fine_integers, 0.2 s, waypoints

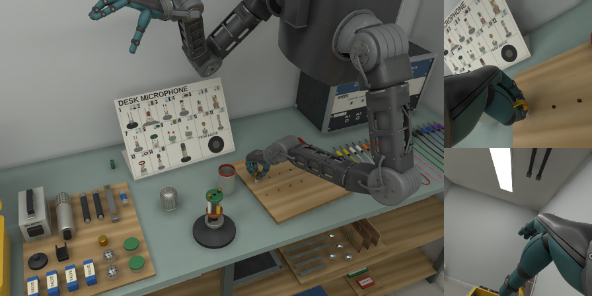R 583 -62 629, 76 30 -57, 61 -7 79, 96, tips 15 -12 123, 21 106 124, 4 106 125, -13 107 122. L 167 -21 55, 2 -4 -100, -34 94 -4, 9, tips 15 -34 124, 24 -58 125, 6 -58 125, -10 -42 56. Base. Camera 734 885 1009, -33 -71 -62, -91 41 2
58259,-6231,62926,16746,18218,11688,9600,1496,-1206,12306,2111,10567,12423,396,10634,12532,-1254,10670,12162,16713,-2085,5486,-5485,30812,-626,870,1467,-3416,12410,2376,-5769,12524,615,-5802,12489,-1004,-4184,5618,0,0,0

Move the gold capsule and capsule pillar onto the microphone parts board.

58257,-6228,62927,16746,18218,11688,9600,1492,-1200,12307,2112,10562,12425,393,10631,12533,-1256,10666,12164,16715,-2073,5472,-5485,30810,-623,1803,1467,-2916,12410,2376,-6369,12524,615,-6402,12489,-1004,-4084,5918,-11,-1,0
